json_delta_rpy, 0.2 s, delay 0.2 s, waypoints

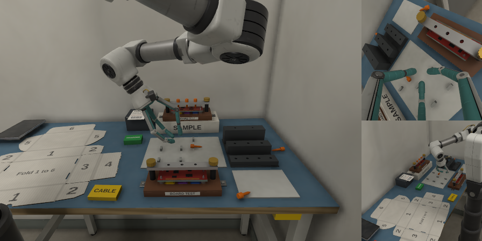R 390 -339 103, 7 -53 -84, -17 83 -53, 28, tips 0 -21 200, 18 10 199, -17 10 199. Base. Camera -218 -435 435, 91 11 -41, 10 -99 -4

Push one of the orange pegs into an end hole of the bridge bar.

{"arm": {"position": {"x": 49.4, "y": -22.5, "z": -24.2}, "rotation": {"roll": -12.7, "pitch": -3.2, "yaw": -0.4}, "thumb": {"thumb_x": 0.0, "thumb_y": 0.5, "thumb_z": -0.5}, "index": {"index_x": -0.3, "index_y": 0.2, "index_z": -0.3}, "middle": {"middle_x": 0.3, "middle_y": 0.0, "middle_z": -0.3}}, "base": {"forward": 0.0, "left": 0.3, "turn_left": 0.0}}
